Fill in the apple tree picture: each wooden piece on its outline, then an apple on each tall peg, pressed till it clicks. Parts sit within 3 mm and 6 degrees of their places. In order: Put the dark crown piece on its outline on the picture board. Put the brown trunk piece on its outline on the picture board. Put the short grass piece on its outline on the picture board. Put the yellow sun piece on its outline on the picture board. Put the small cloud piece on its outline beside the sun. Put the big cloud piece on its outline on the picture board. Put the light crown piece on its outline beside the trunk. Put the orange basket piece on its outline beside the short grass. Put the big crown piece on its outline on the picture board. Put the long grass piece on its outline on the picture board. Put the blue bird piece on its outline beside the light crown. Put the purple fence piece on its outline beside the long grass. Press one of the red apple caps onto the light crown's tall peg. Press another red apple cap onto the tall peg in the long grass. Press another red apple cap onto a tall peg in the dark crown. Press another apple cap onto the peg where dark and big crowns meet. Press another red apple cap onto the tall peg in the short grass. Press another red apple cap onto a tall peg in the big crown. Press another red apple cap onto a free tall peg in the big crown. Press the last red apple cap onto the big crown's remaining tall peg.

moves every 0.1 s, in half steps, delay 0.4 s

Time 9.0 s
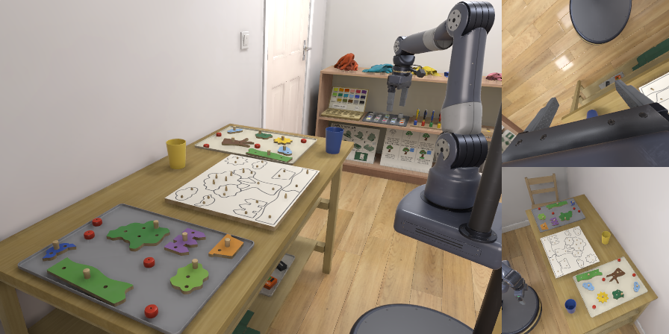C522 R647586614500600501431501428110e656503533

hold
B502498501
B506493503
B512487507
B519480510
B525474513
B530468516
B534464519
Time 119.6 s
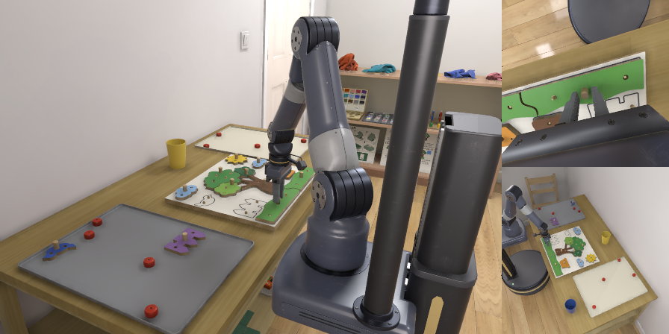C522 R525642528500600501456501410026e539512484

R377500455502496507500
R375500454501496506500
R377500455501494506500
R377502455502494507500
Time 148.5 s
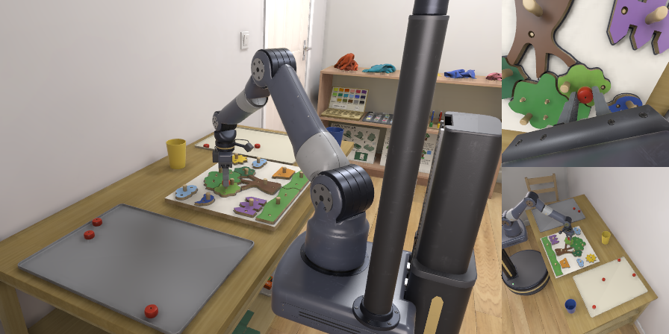C522 R481642557500600500502500400028e516532500

R501510498
R501510498
R501510498
R501512498
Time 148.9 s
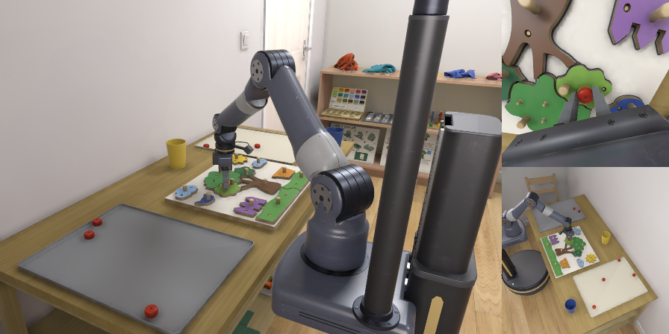C522 R481644557500600500502500400028e516533501

hold
hold
R500504497
R500500497
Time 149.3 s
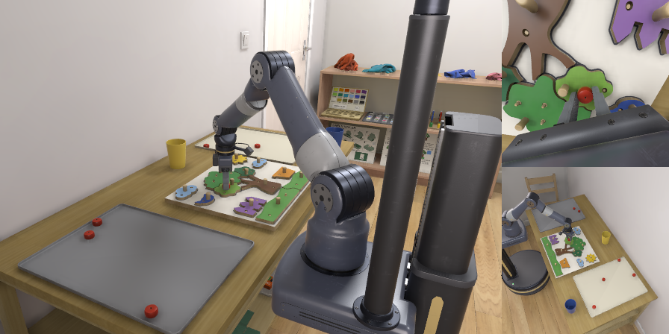C522 R481646558500600501502501400028e516534501

hold
R500500497500500500510
R500500497500500500506
hold
hold
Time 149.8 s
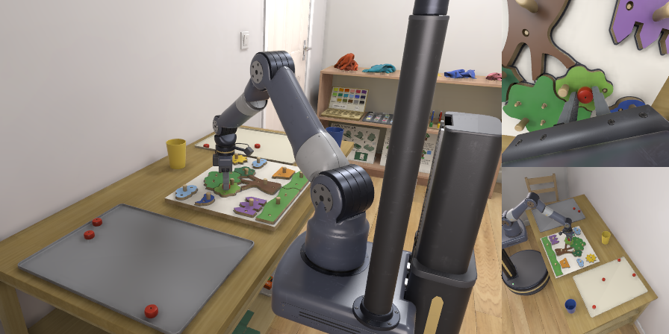C522 R481646558500600500502500400028e516534501

R503496500
R502492501
R501484498
R499468492
R496454479500498500503
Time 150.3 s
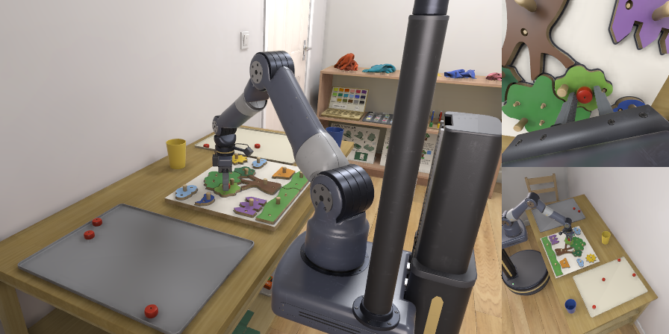C522 R481646557500600500502500400034e515534501

R491456454500494500500
R483468425500492500500
R477480397500490500500
R473492381500488500500
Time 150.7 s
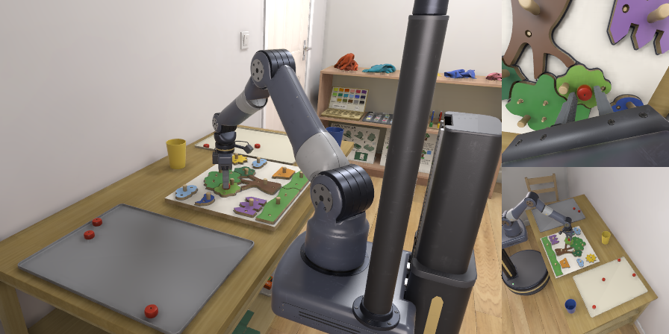C522 R481642557500600500502500400034e516532500

R471498374500488500500
R472498372499486502500
R472498375499486502500
R472500375500488500500
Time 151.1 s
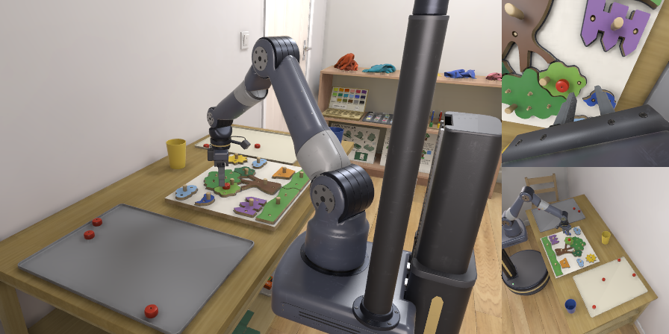C522 R476635539500600501509501400037e516521485

R471500374498488499500
R472498375497486500500
R472498378499486502500
R471500374499488502500
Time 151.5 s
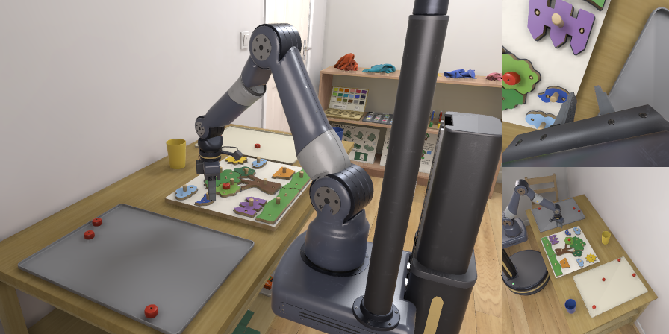C522 R471635515499600501518501402037e515516475

R471500377500488500500
R471500377498486499500
R471498374497486500500
R471498377499488502500
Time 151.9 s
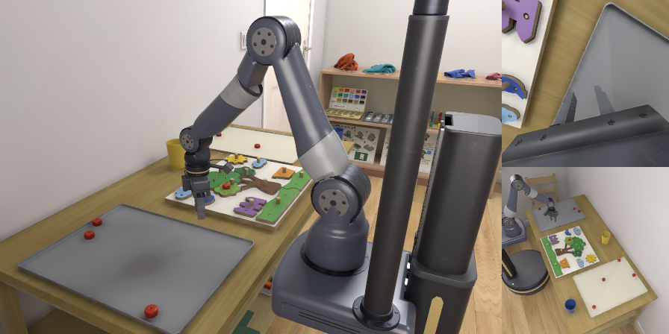C522 R464635487499600501527501404037e513512462

R471498374499488502500
R469500375497486500500
R470508378498486499500
R470520381500488500500
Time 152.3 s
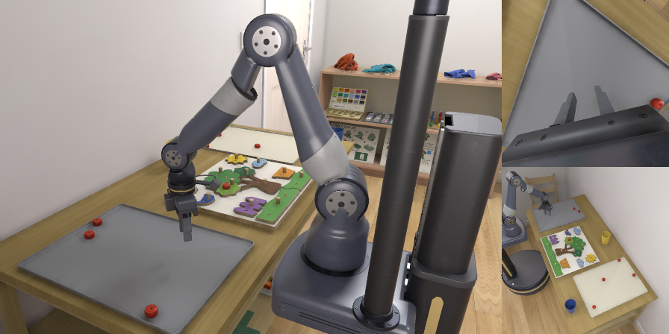C522 R458635460499600501537501407037e511511449

R472534391499490502500
R477542410497490500500
R485534442
R493520471
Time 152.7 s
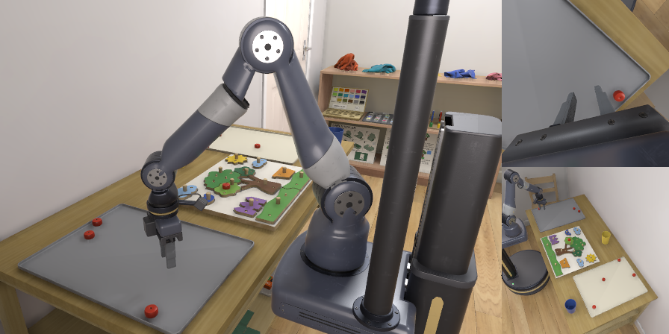C522 R451636433499600501546501411037e507513437

R499508492499498502500
hold
hold
hold
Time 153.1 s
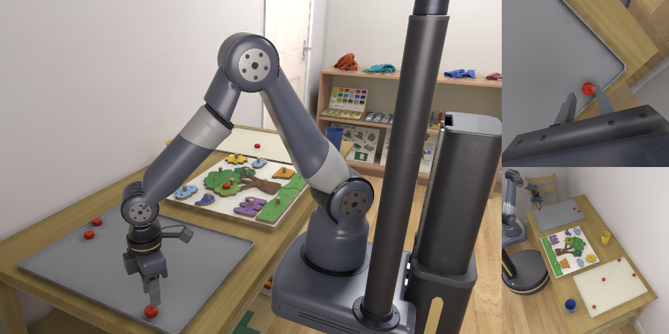C522 R446643413500600500552501414037e499520427

hold
hold
R500498503
R501498506
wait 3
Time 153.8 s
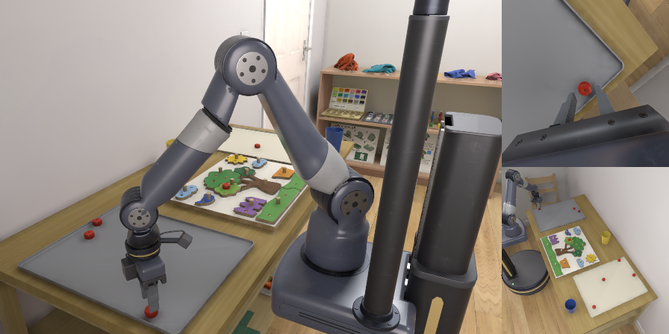C522 R446645412499600500552500415037e498520426

R501506498
R501514498
R502522501
R502526501
R502524501
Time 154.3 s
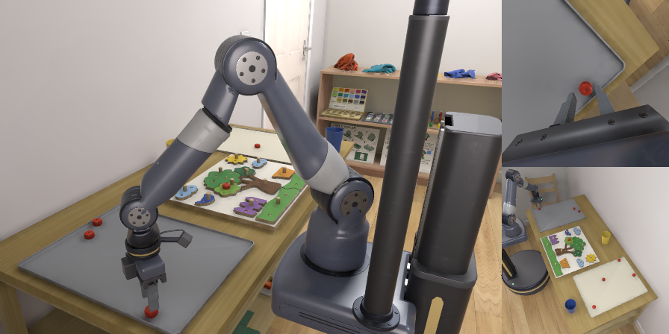C522 R446645412499600500552500415037e498520426

R502516501
R502510501
R502504501
hold
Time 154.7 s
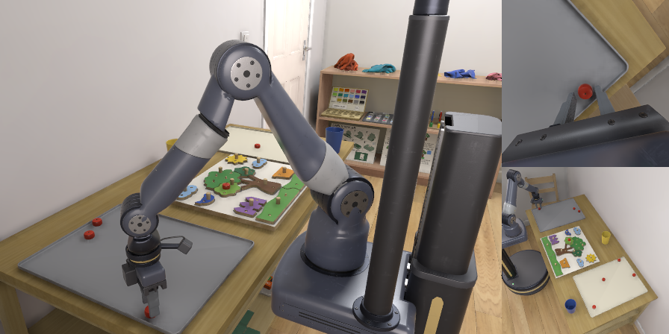C522 R446649412499600500552500415037e495523425

R502500501500500500463
hold
R502498501
hold
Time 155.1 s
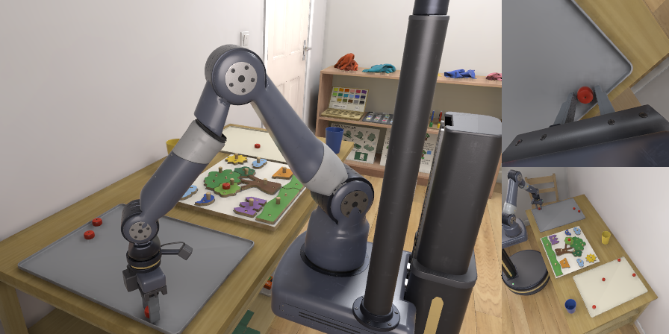C522 R446652412499600500552500415037e493524425

hold
hold
R502492501
R502480501
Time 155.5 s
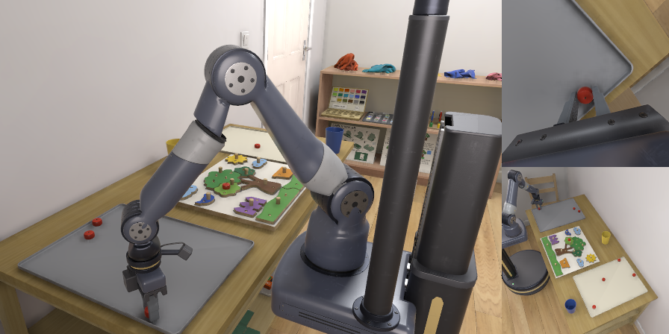C522 R446652412499600500552500415028e493524425

R505462504
R508448512
R521442535
R536444560
R552458585
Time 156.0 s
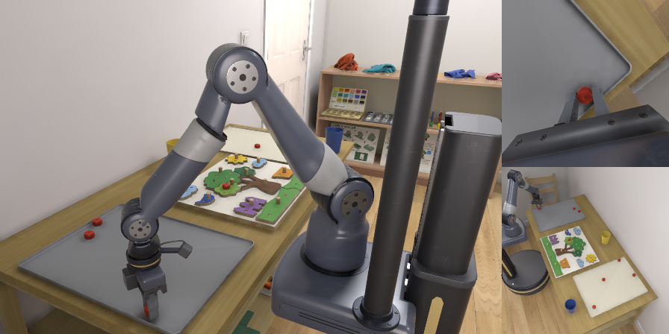C522 R446650412499600500552500415027e494523425

R564476603
R570490610
R572496614
R572498614
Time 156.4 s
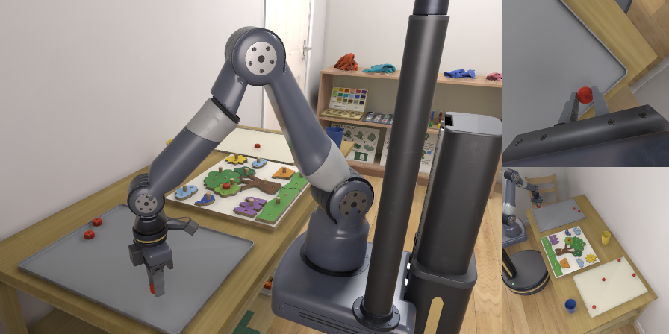C522 R450639419499600500552500415027e504515431

R572500612
R572500612
R572500612501500498500
R573500613
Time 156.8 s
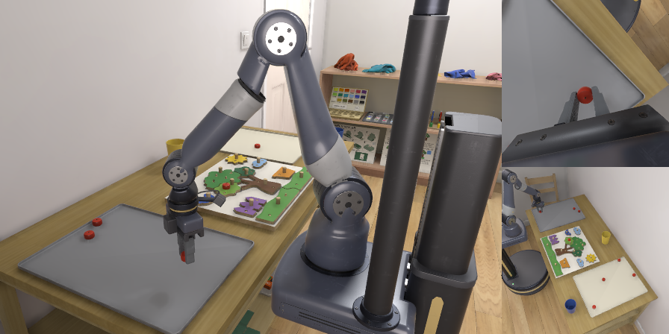C522 R464635442499600499552500415027e515509442

R573500610
R575500611
R573500610
R573500610
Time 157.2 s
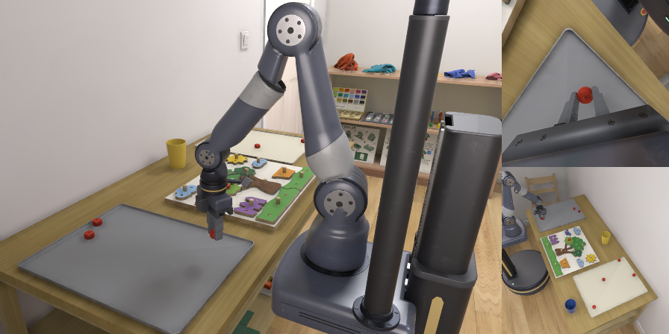C522 R482635469499600499552500415027e525506454

R576500613
R576502613
R578502611
R576500610
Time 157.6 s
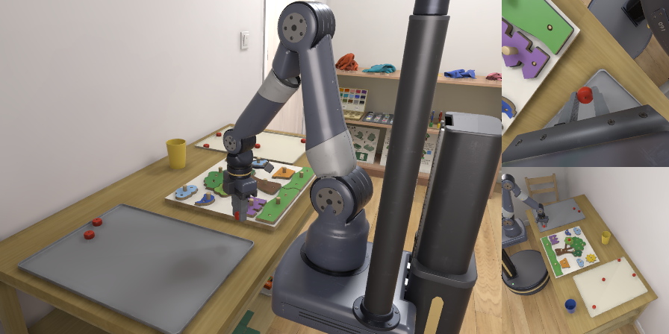C522 R495635490499600500552500415027e530506460

R574500609
R576504607
R572508599503500500500
R557520579
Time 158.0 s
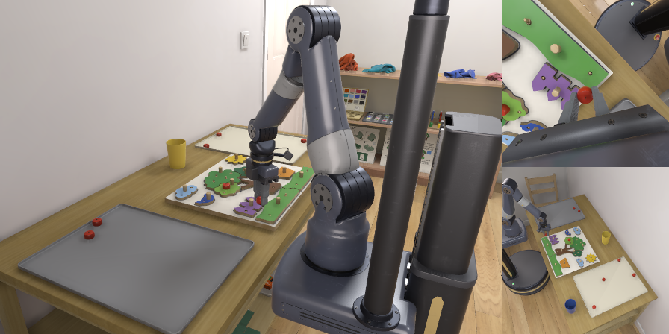C522 R512635514499600500552500415027e536508471

R539530554
R520530529
R507520511
R500508503
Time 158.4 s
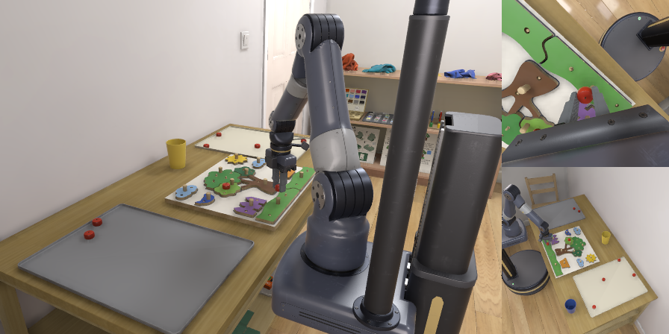C522 R528636536499600500552501415027e542512484

R500502500
hold
hold
hold
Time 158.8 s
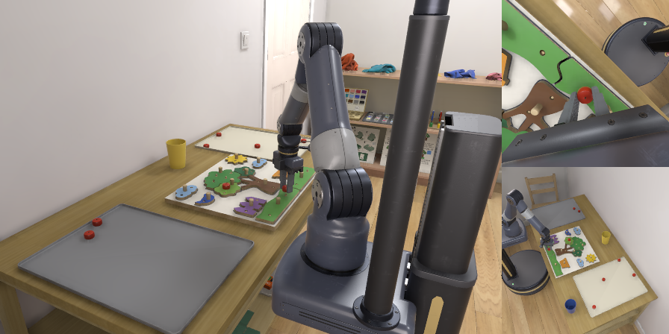C522 R534642543500600501552501415027e543517492

hold
R500500497
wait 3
R498502499
R500504497
R501506498
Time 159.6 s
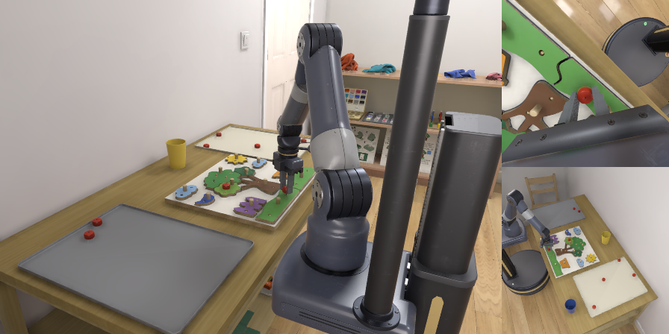C522 R534642543500600501552501415027e543517492

R501508498
R500510500
R500512500
R500512500
R501510498
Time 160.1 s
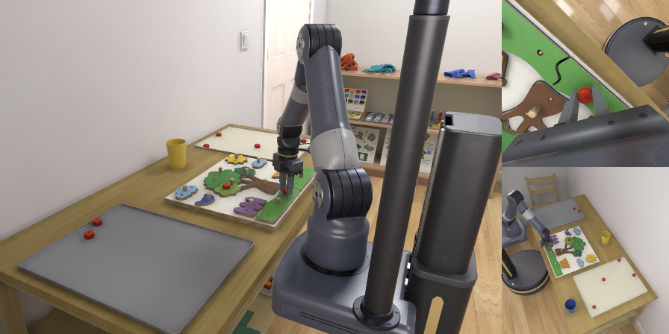C522 R534644543500600501552501415027e543517493

R500508497
R500510497
hold
hold
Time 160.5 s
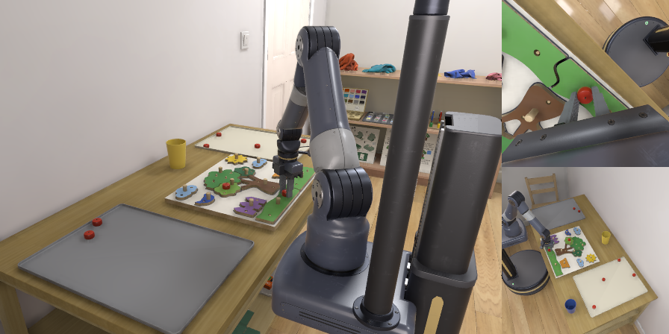C522 R534646543500600501552501415027e543518494

R501504498
R501502498500500500510
R501502498500500500507
hold
R500498500
R500496500
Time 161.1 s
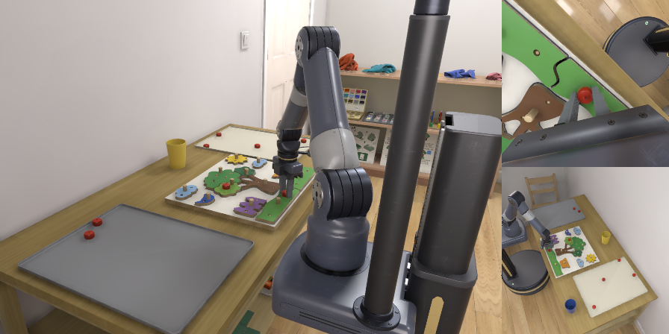C522 R534646543500600501552501415027e542519494

R500492500
R498484499
R493468497
R485456493499502502504
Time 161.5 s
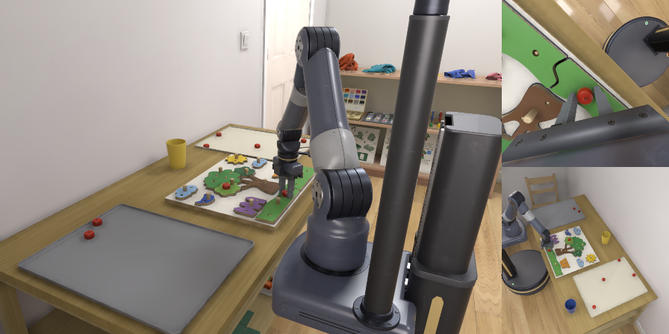C522 R534646543500600501552501415034e543519495

R461458484499506502500
R432468473499510502500
R405480465499514502500
R389492459499518502500
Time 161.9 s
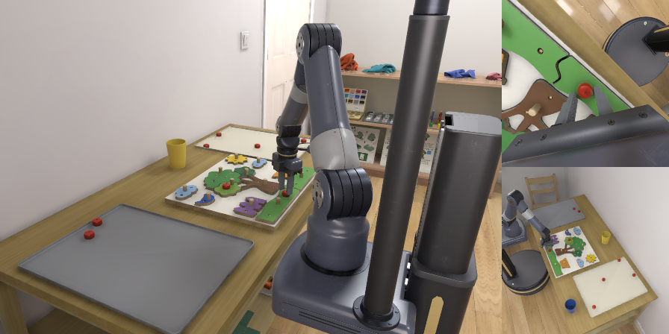C522 R533641543500600501552501415034e543517492

R384500456499518502500
R383500454497518503500
R383500454499518504500
R381500456499518504500
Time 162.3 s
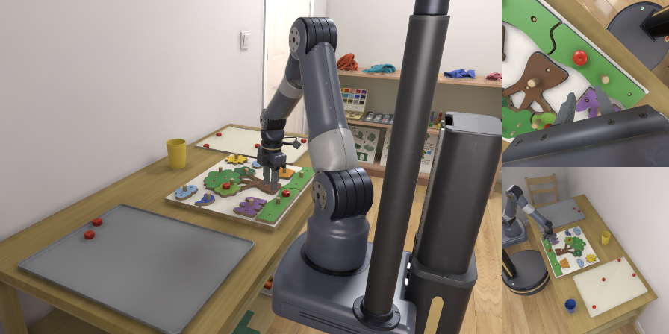C522 R516635537499600500544501410038e538513485

R381500456499518504500
R381500456497518503500
R381500456499518504500
R384500456499518504500
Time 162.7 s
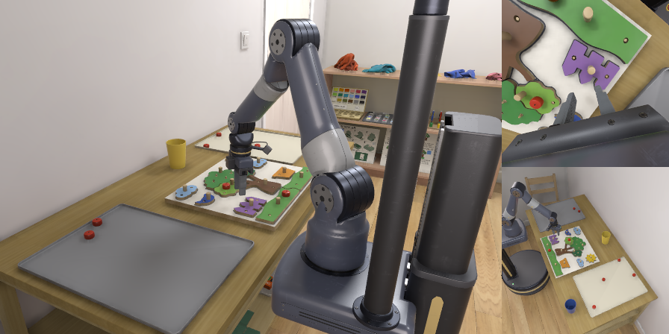C522 R490635527497600500532501405038e526514481

R381500456499518504500
R383500457499518504500
R385500459499518504500
R381500456499518504500
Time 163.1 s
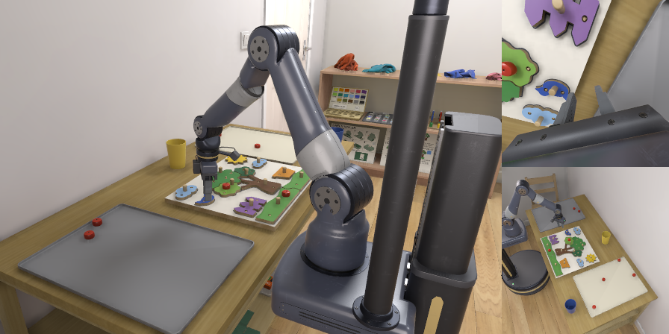C522 R464635518495600500518501402038e514517477

R383500457499516504500
R385498459499516504500
R383498457499518504500
R386500457502518504500
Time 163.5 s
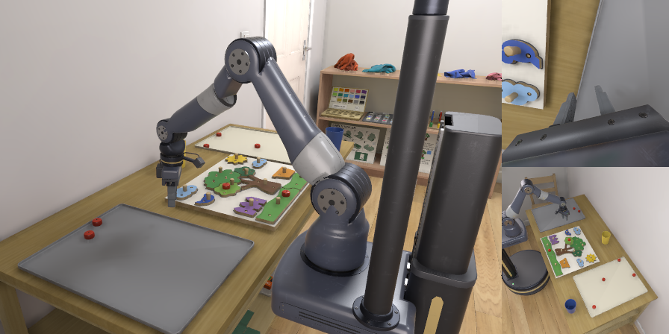C522 R435635507492600500503500400038e498526473

R384506456502518504500
R387516458499518504500
R401530464499516504500
R417538469502512504500
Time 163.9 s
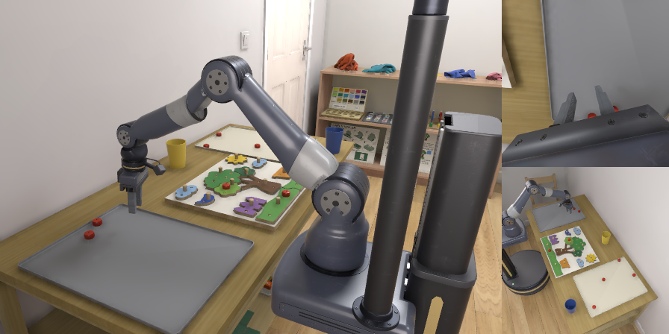C522 R412635499490600501491500400038e488534470

R447530480502508504500
R473518492
R491506498
hold
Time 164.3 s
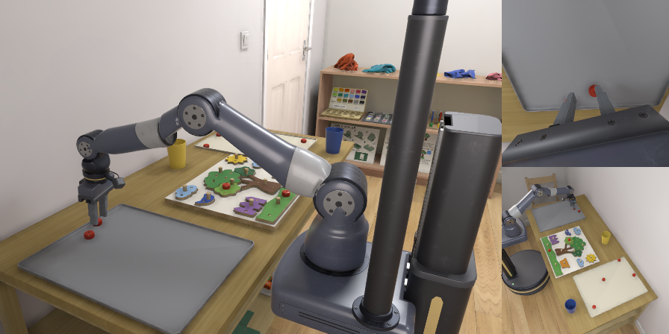C522 R389640490489599503479500402038e474552466

hold
hold
hold
hold
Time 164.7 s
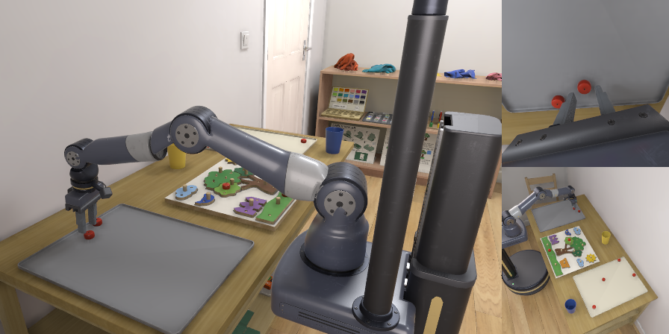C522 R383644488487599503476500403038e469562464

R503498503
R505496504
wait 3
R500506500
R500514500
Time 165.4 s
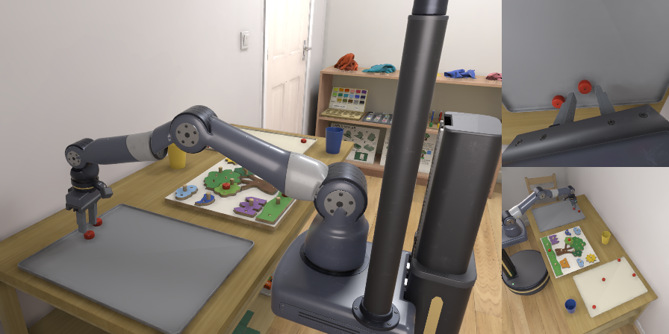C522 R384644488487599503477500403038e469562464

R502522501
R503526500
R503524500498500499500
R503518500
R502510501
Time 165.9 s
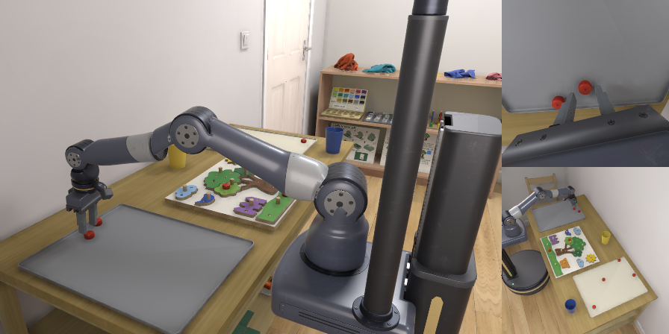C522 R383645488487599503477500403038e469563464

hold
hold
R502498501500500500462
hold
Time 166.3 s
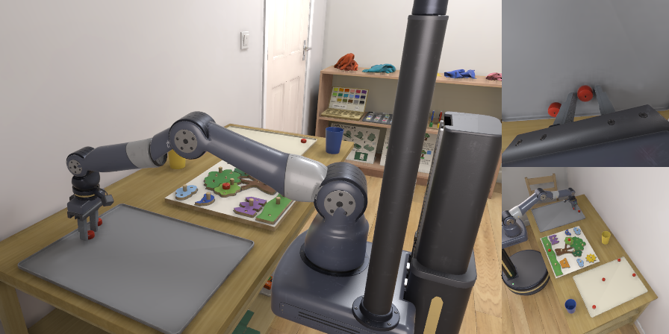C522 R383651488488599503477500403038e468566465

hold
R503498500
hold
hold
